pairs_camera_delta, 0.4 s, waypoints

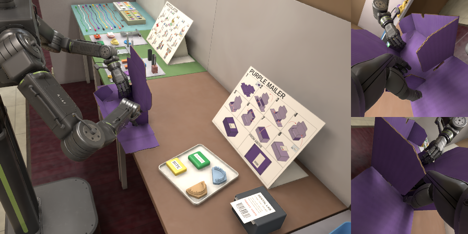R -177 27 1280, 24 64 73, -33 -65 69, 0, tips 12 33 104, 17 43 104, 4 43 105, -11 44 102, -24 45 92. L -266 -120 1430, 16 79 59, -43 -49 76, 57, tips 13 -5 104, 17 -74 105, 3 -74 105, -10 -75 102, -23 -75 92. Base. Camera 807, 6 -80 -59

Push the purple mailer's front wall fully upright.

R: position x=-1 y=+5 z=+2 rotation rx=-0.1 ry=+0.0 rz=+0.3 thumb thumb_x=+5 thumb_y=+20 thumb_z=-9 index index_x=+0 index_y=-6 index_z=-2 middle middle_x=+0 middle_y=-6 middle_z=-3 ring ring_x=+1 ring_y=-5 ring_z=-2 little little_x=+0 little_y=-1 little_z=-1 | L: position x=-4 y=-33 z=-65 rotation rx=-4.3 ry=-2.5 rz=+0.3 grip=+1 thumb thumb_x=+0 thumb_y=+0 thumb_z=+0 index index_x=+0 index_y=+0 index_z=-1 middle middle_x=+0 middle_y=+0 middle_z=+0 ring ring_x=+0 ring_y=+0 ring_z=+0 little little_x=+0 little_y=-1 little_z=+0 | base forward=+0 left=+0 turn_left=+0.0
